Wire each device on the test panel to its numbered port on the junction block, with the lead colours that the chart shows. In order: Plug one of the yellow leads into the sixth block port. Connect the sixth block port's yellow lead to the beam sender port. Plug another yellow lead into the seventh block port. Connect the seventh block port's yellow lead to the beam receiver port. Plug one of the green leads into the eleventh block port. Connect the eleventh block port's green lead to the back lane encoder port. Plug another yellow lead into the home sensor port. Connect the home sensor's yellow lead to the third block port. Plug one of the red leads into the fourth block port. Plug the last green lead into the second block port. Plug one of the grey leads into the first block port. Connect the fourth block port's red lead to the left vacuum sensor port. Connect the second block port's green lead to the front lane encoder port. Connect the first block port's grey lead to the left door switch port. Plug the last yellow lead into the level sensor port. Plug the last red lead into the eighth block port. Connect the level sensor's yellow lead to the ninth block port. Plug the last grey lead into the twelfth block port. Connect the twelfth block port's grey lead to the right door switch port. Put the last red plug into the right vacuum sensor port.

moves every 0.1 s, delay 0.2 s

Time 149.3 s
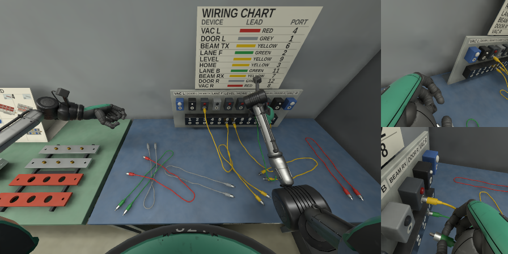C546 R581605371497585553599510489002t519533608i518555610m507545562r490543556l478542550e569595270 L426594347573565480477495403011t517472606i517434608m506457574r490460566l478461560e380563250 E500545

R502500510500495499500
R503501514500494499500
R502500514500494499500
R502500511500495499500
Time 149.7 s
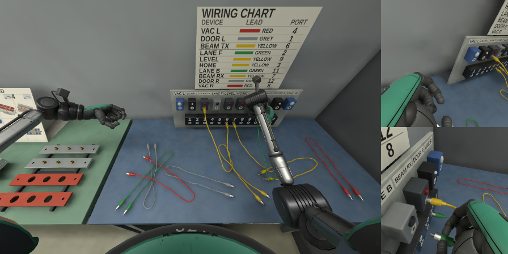C546 R581606374495585552599509494002t518533608i518555610m507545562r490544555l478542550e570594271 L426594347573565480477495403011t517472606i517434608m506457574r490460566l478461560e380563250 E500545

R501499508
R500499506
R500499506
R500500506
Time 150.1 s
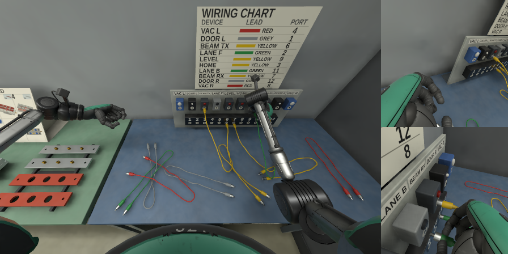C546 R582606378494585552600508499002t518533608i518555610m507545562r490544555l478542550e570592274 L426594347573565480477495403011t517472606i517434608m506457574r490460566l478461560e380563250 E500545

R500500505
R500500503
Rt501511494i503486491r500499501
Rt501513493i504484490
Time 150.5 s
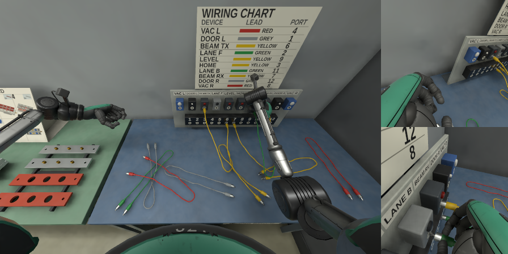C546 R582606380494585552600508499002t518533607i518555610m507545562r490544555l478542550e570591275 L426594347573565480477495403011t517472606i517434608m506457574r490460566l478461560e380563251 E500545

Rt501515491i504482488
Rt502517490i505480486
Rt502519488i505479484
hold
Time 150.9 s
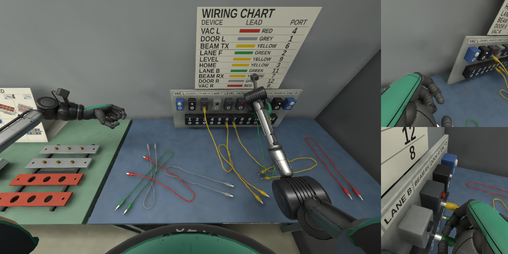C546 R582606380494585552600508499002t518533607i518555610m507545562r490543556l478542550e570591275 L426594347573565480477495403011t517472606i517434608m506457574r490460566l478461560e380563250 E500545

R499500501
R499500498
R500500494
R500500491t501516491i504481487r500501499
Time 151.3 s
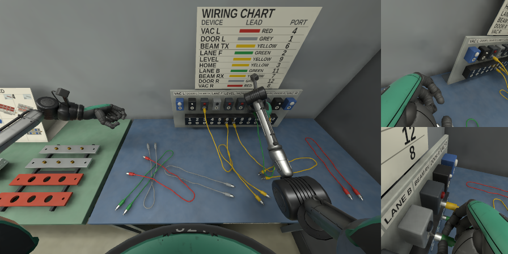C546 R581606379494585552600508499002t518533607i518555610m507545562r490543556l478542550e570592275 L426594347573565480477495403011t517472606i517434608m506457574r490460566l478461560e380563250 E500545

R500499492t501511493i503485490
R500499495t501509495i503487492
hold
hold
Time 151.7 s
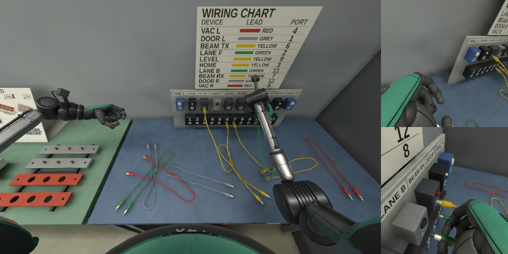C546 R582606377494585552600508499002t518533608i518555610m507545562r490544555l478542550e570593272 L426594347573565480477495403011t517472606i517434608m506457574r490460566l478461560e380563250 E500545

hold
hold
R500498501499501500500
R500496503
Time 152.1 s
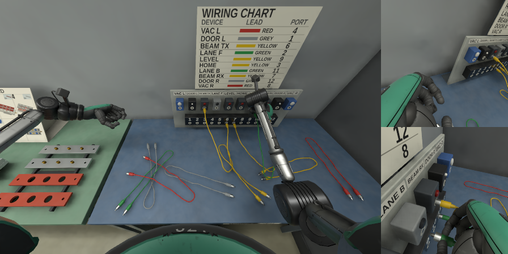C546 R582606376494585552600508499002t518533608i518555610m507545562r490544555l478542550e570593272 L426594347573565480477495403011t517472606i517434608m506457574r490460566l478461560e380563250 E500545

R500495505498502500500
R500496505498502501500
R500498506t500510494i503486491
R500499505t500511494r499500500
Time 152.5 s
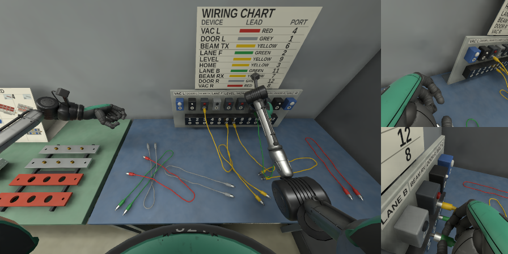C546 R582604378494586550600509496002t518533608i518555610m507545562r490544555l478542550e569591275 L426594347573565480477495403011t517472606i517434608m506457574r490460566l478461560e380563250 E500545

R500499505
R500499504t501511493i503485490
R501500503t501513493
Rt502514492i504483488
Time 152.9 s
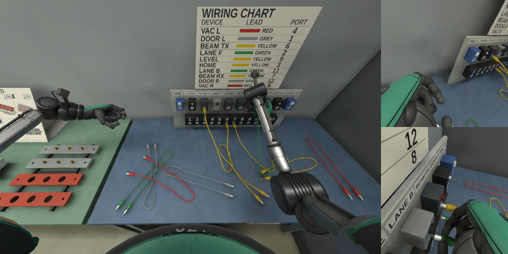C546 R582604380494586550599509496002t517533608i519555610m507545562r489543555l478542550e569590277 L426594347573565480477495403011t517472606i517434608m506457574r490460566l478461560e380563250 E500545

Rt502516490i504481486
Rt503518489i505480485
Rt503519488i505479484
R501500501
